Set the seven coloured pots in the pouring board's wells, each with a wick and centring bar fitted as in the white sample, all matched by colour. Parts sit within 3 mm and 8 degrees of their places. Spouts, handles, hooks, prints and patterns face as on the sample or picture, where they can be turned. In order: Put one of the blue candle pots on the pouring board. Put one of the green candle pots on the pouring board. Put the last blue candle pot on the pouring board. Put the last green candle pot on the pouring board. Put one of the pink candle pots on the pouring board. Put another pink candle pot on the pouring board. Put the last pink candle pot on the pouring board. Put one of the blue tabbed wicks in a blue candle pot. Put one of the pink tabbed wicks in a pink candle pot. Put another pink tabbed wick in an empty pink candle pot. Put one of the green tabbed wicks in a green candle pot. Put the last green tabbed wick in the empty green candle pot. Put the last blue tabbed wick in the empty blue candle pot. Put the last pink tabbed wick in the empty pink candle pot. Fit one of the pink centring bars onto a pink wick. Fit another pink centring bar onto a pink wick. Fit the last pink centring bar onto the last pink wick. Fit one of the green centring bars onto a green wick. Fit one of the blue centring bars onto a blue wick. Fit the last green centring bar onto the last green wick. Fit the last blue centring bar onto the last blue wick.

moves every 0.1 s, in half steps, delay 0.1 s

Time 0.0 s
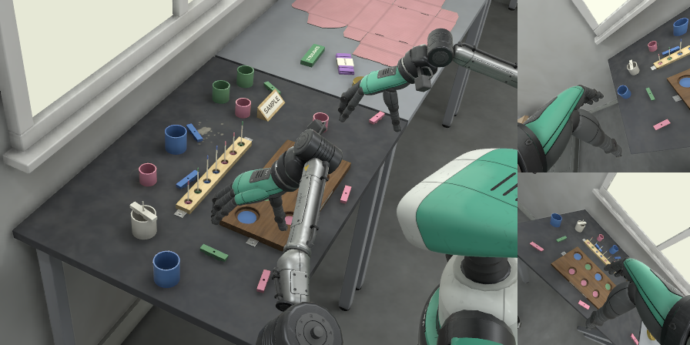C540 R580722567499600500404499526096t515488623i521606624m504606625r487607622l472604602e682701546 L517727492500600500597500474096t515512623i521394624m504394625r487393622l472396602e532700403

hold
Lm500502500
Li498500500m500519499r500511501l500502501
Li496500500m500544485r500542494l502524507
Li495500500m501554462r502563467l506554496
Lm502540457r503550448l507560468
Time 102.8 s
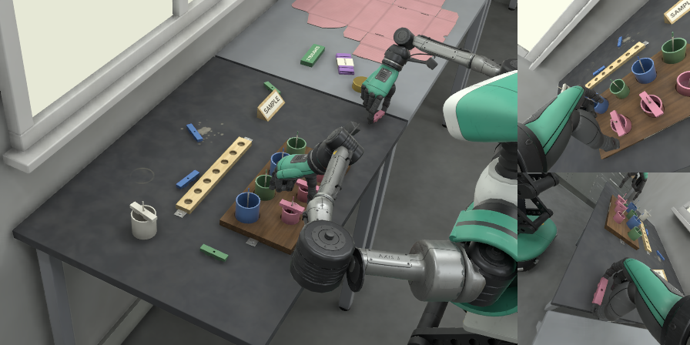C540 R608790669500600500436500423036t515512624i516582625m507544568r490540560l479539555e684736637 L539765558498600502589503454056t515502624i515405626m507456572r490459562l479461557e547717460

R457452433500540500500i500493500m500500498r500501499l500501499 L400494434r500500502l500500502
R441460409501552502500 L388520427499500498500r500500502
R433466396501560502500 L391548427r500500502e513528435
R430468393499562503500i500494500r499501499l500501499 L397566433e513528446
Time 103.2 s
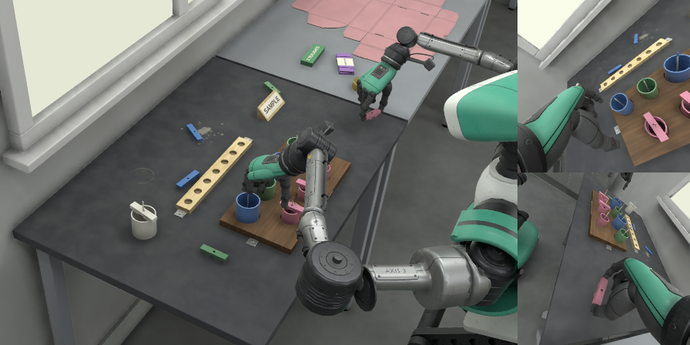C540 R599781655499600501416500445036t515512624i515581625m507544566r491541559l479540554e693731635 L519765545499600501589502454056t515502624i515405626m507456574r490459565l478461559e549721446

R429468391498562501500 L406576439r500500501e512530456
R429468391498562501500 L415574446e509528470
R429470391499564503500 L442564461
R429470391499564503500 L469546477
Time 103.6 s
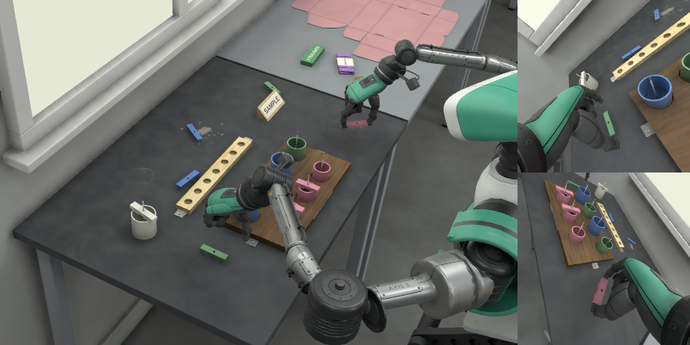C540 R584775633499600501401500485036t515512624i515581625m507544566r490542558l478541553e691732636 L501780532499600501589501454056t515502624i515405626m507456574r490459566l478461559e551727439

R429468394499564503500 L490524492
R430468395498562501500e372532516
R434472402499560503500e357524504 L501500502500502500500
R442478414501552502500
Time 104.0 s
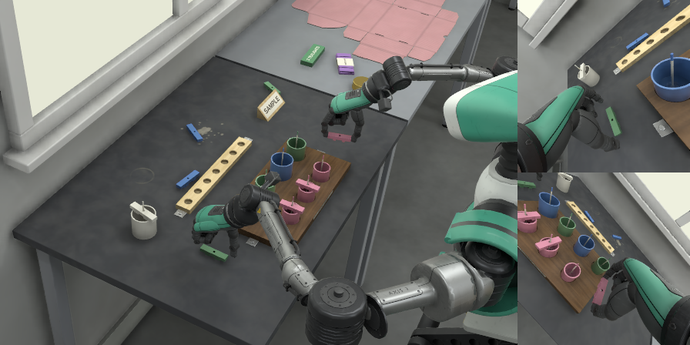C540 R570769611499600501404499528036t515512624i515581625m507544566r490542558l478541553e667738638 L499784530499600501589502454056t515502624i515405626m507456574r490459566l478461559e551728439

R460494438500532500500 L500498500500500500500
R477508465
R492512488500502500500
hold
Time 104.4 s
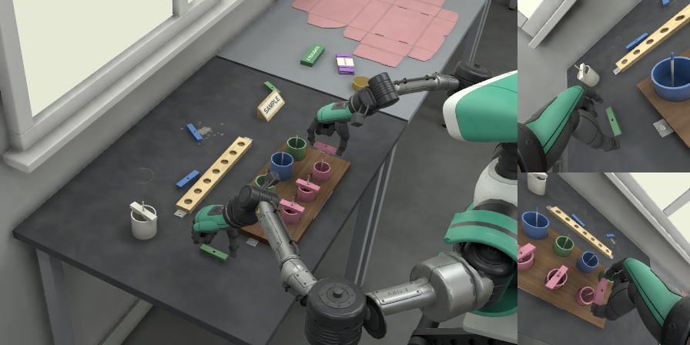C540 R563768599499600502411498546036t515512624i515581625m507544566r490542558l478541553e653741636 L498784530499600501588502453056t515502624i515405626m507456574r490459566l478461559e551728439

hold
hold
hold
R500508500 L501514502
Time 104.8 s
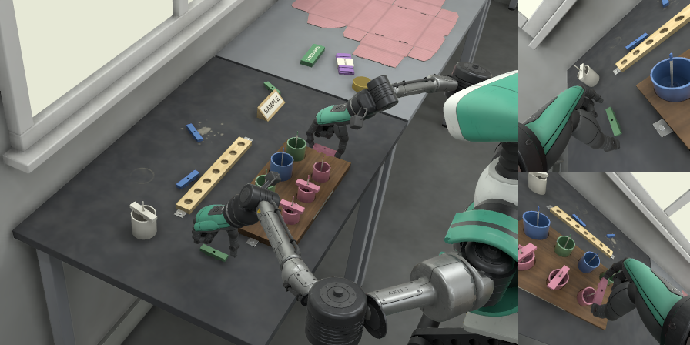C540 R563768599499600502411498545036t515512624i515581625m507544566r490542558l478541553e653741636 L499784530499600501588502453056t515502624i515405626m507456574r490459566l478461559e551728439

R500516500 L502528503500502500500
R501528502 L501534502
R500534500498500501500 L500526500
R502540499 L500516500
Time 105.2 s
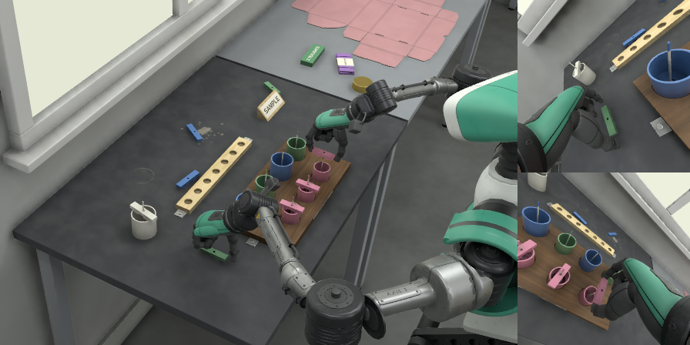C540 R563773599499600502411498545036t515512624i515581625m507544566r490542558l478541553e654743636 L499790531499600501588502452056t515502624i515405626m507456574r490459566l478461559e551730439

R502542499
R501534502
R501522502
hold
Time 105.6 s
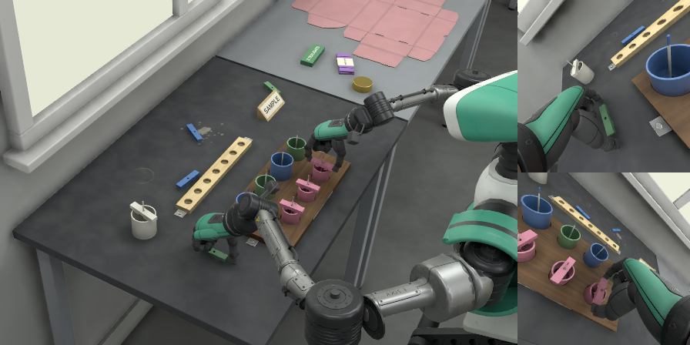C540 R563780599498600501411498545036t515512624i515581625m507544566r490542558l478541553e656745636 L499791531499600501588502452056t515502624i515405626m507456574r490459566l478461559e551731440

R502502499499500498500
hold
hold
hold
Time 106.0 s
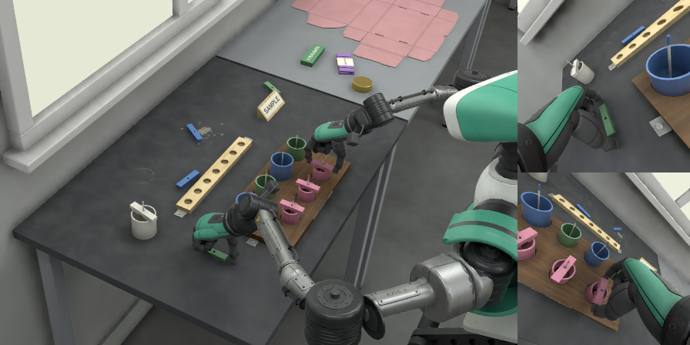C540 R563781599499600501411499545036t515512624i515581625m507544566r490542558l478541553e656745636 L499791531499600501588502452056t515502624i515405626m507456574r490459566l478461559e551731440

Rt500505500i501495500 Lt500498500i500501500
Rt500502500i500498500 L502498499t500492500i500507500
Rt500499500i500501500 Lt500488500i500511500
Rt500499500i500501500 Lt500489500i500510500
Rt500498500i500502500 Lt500498500i500501500
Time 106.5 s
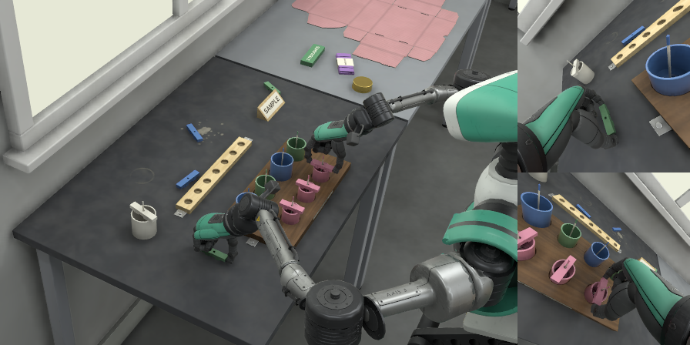C540 R563781599499600501411499545038t515511625i515583626m507544566r490542558l478541553e656745636 L499791531499600501588502452042t515492625i515414626m507456574r490459566l478461559e551731439

R500496500t500498500i500502500 Lt500495500i500504500m500500498r500500498l501500498
R500482500t500495500i500505500m500500501r500500501l500500501 Lm500500497r500500497
R500462500t500494500i500506500m500500504r500499504l501498503 L500498500i501506500m500500497l501500497
R499434506m500500506r500499504e493472504 L500492500t500494500i500506500m500500497r500500497
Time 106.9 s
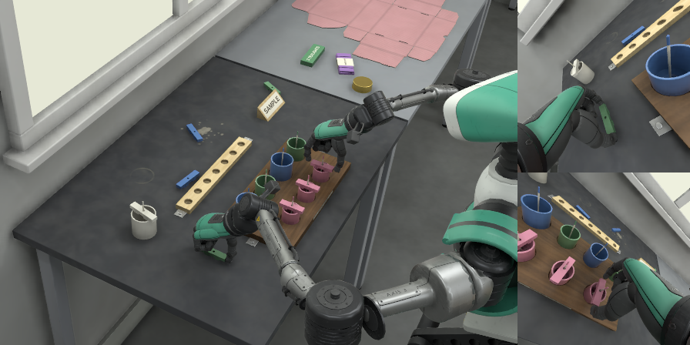C540 R563777599499600501411499545045t515506625i515588626m507544567r490541560l478540554e655744636 L499791531499600501588502452041t515491625i515414626m507456571r490460563l479461557e551731439

R498414518m500500506r500499504l500500502 L501482502m500500497r500500497l500500498
R494422549r500500504l500500502 L504462507m500500497l500499498
R490448580m500500502r500500502 L511444517m500500497r500499498l500499498
R485472612499500498500r500500502l500500502 L522424538e492470522
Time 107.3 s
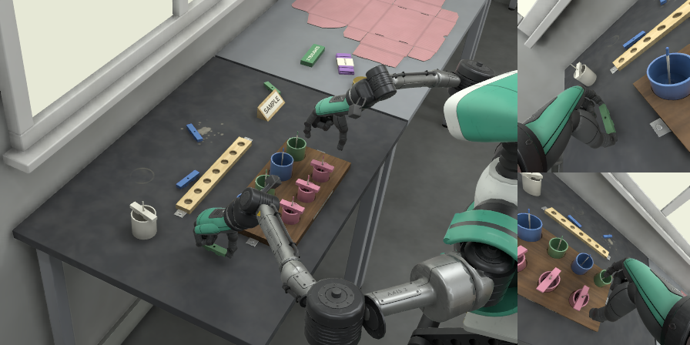C540 R561763608499600501411499546048t515504625i515590626m507544573r490540565l478539557e656738637 L500784532499600501588502452041t515491625i515414626m507456567r490459560l479460554e551729440

R481488629m499500501l500500502 L535412558500498500500e487462539
R482496631 L543408574i501506500m500499499r500499498l500499499e485460555
R484498620500500500500m500500501 L548416581e486464566
R489498590 L554434591e487468580
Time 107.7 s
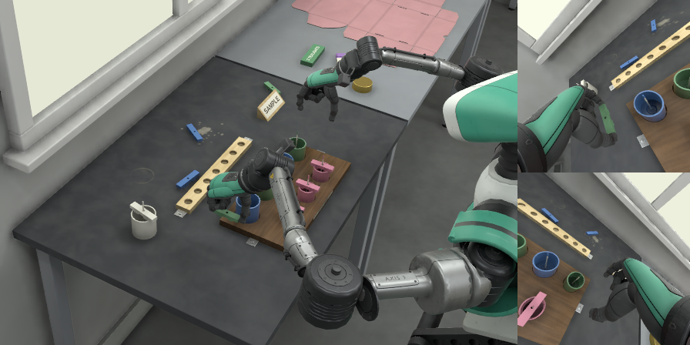C540 R558761634500600500411500546048t515504625i515590626m506544574r490540566l478539559e660737638 L508766546499600501588502453041t515491625i515415626m507456566r490458558l478459553e548721450

R492500558 L560460600e489478590
R496500527 L564482606e495482599
L564494606500498500500e501486602
L559500598e507492596
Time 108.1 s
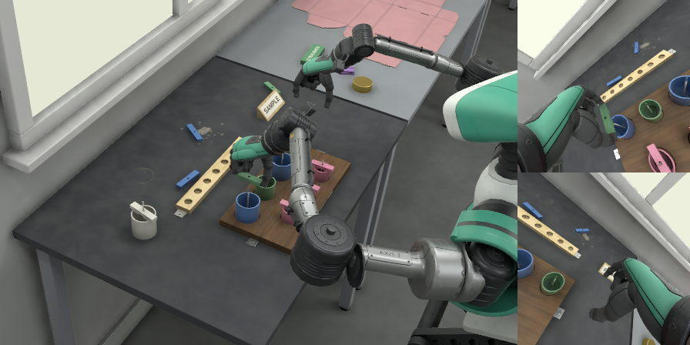C540 R556761642500600500411500545048t515504625i515590626m506544574r490540566l478539559e660737638 L520761567499600501589501454041t515491625i515415626m507455566r490458558l478459553e547717470

L550506582e510498582
L532514553
L516522525501500502500
L504516507
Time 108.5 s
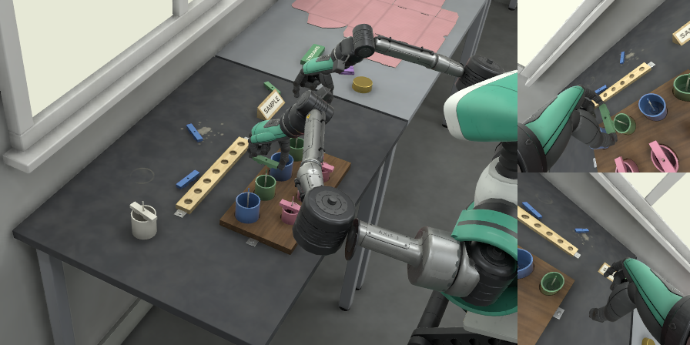C540 R557761642500600500411500546048t515504625i515590626m506544574r490540566l478539559e660737638 L527764580499600501589501454041t515491625i515415626m507455566r490458558l478459553e548717482

hold
hold
hold
L500500500
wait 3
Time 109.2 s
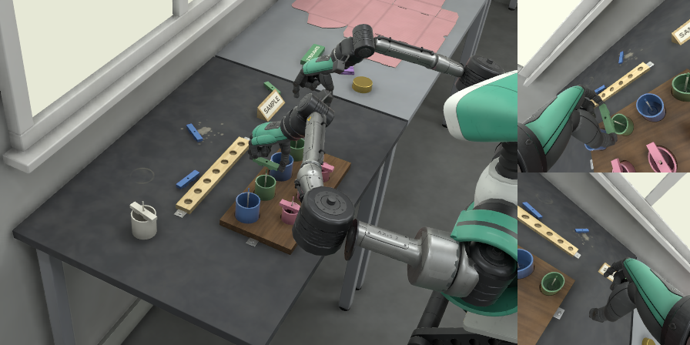C540 R557761642500600501411500546048t515504625i515590626m506544574r490540566l478539559e660737638 L527765580499600501589502454041t515491625i515415626m507455566r490458558l478459553e548718482

L503508501
L504518500
L503530501
L500536500
L500542500
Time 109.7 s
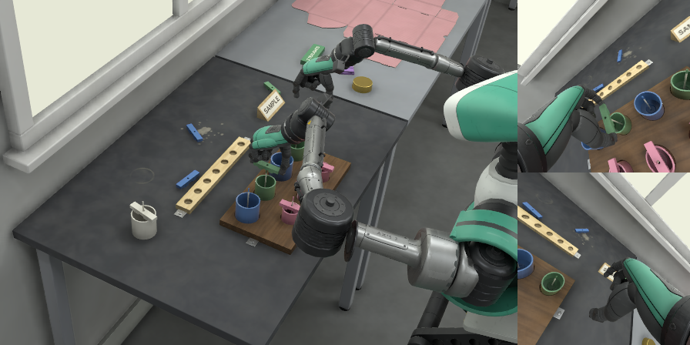C540 R557761642500600501411500546048t515504625i515590626m506544574r490540566l478539559e660737638 L527769580499600501589502454041t515491625i515415626m507455566r490458558l478459553e548720482

L502546499
L499536498
L500522500
L500508500
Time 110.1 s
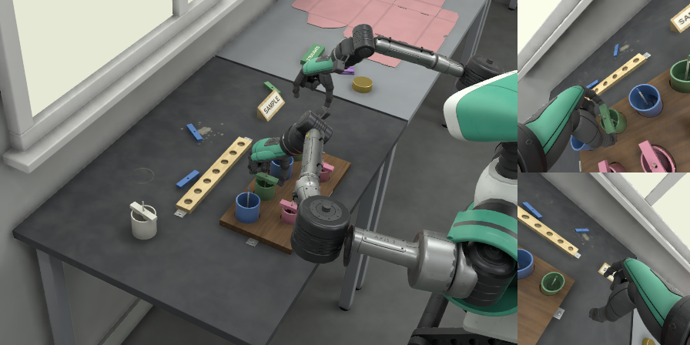C540 R556761642500600501411500546048t515504625i515590626m506544574r490540566l478539559e660737638 L527777580499600501589502454041t515491625i515415626m507455566r490458558l478459553e547724482

hold
hold
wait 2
Rt500505500i500495500 Lt501497500i500503500
Rt500510500i500490500 Lt500501500i500501500
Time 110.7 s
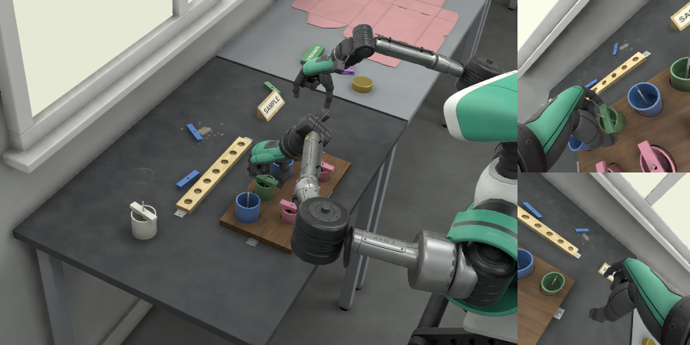C540 R557761642500600501411500546048t515504625i515590626m506544574r490540566l478539559e660737638 L527778580499600501589502454041t515491625i515415626m507455566r490458558l478459553e547724482

Rt500511500i500489500 Li500499500
Rt500510500i500489500 Lt500502500i500498500
Rt500509500i500489500 Lt500502500i500497500
Rt500509500i500494500 L500496500t500503500i500497500e500492500
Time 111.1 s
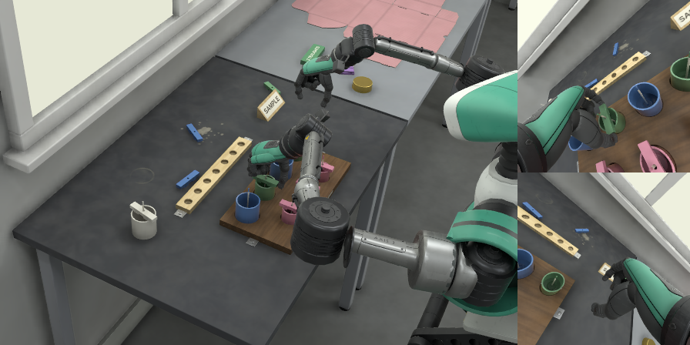C540 R557761642500600501411500546029t515516625i515576626m506544574r490540566l478539559e660737638 L527778580499600501589502454044t515493625i515413626m507455566r490458558l478459553e547724482

Rt500499500 L500484500t500509500i500492500m500501503r500500502l500501502e501486502
Rt501504499i501492499m500500498r500500499l501500499 L500466500t500510500i500491500m500501505r500500504l501502503
Rt500500499i500499500m499500500r500500501l501500500 L499446498500502500500t500508500m500500506l500501502
Rt500505499i500496499m500500499r500500499 L498436497499506498500m500500505r500500503l500500502
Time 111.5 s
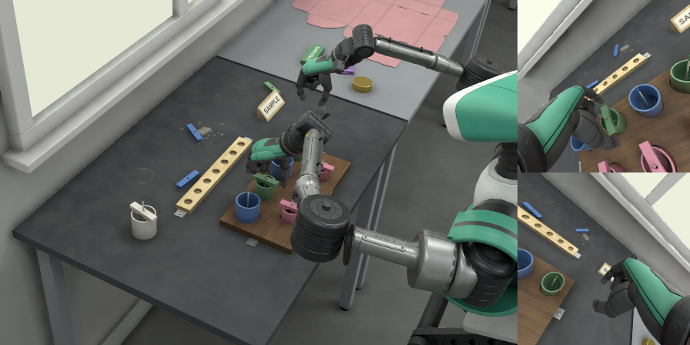C540 R556761642500600501411500546020t515521624i516568625m506544573r490540565l479539559e660737638 L527774580499600501589502454058t515502625i515403626m507456570r490458561l478460555e548721482

Rt500501500i499503500m500500501r500500501 L494442494500526500500l500500502
L489458490500546500500r500500502
L485470484502558499500m500500501r500500502l500500502e492500451
L481476481502560499500e494502454
